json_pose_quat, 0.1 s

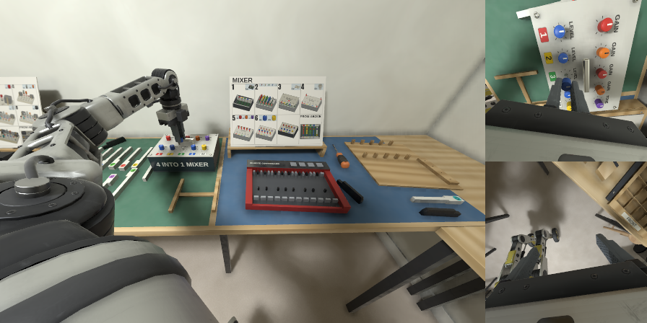R 293 -408 247, 0 0 -100, 0 -100 0, 110. L 382 611 142, -1 0 -100, 94 34 -1, 18. Base. Head 40 37. Camera 106 56 455, 61 51 -61, 64 -77 0
{"right": {"position": [0.293, -0.408, 0.247], "rotation": [0.000, 1.000, 0.000, 0.000], "gripper": 0.110}, "left": {"position": [0.382, 0.611, 0.142], "rotation": [0.002, -0.575, -0.818, 0.002], "gripper": 0.018}, "base": [0.000, 0.000, 0.000], "head": [0.699, 0.650]}

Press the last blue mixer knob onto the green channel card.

{"left": {"position": [0.383, 0.611, 0.142], "gripper": 0.000}}
